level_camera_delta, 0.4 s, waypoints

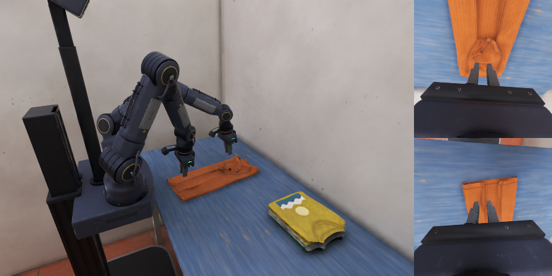R -130 602 945, -12 98 16, -48 -20 85, 17. L 91 592 1119, 9 99 12, -48 -6 87, 16. Base. Camera 731, -2 42 91, 100 4 0

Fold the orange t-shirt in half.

R498477495490500492500 L458467549492499500500 B500500500
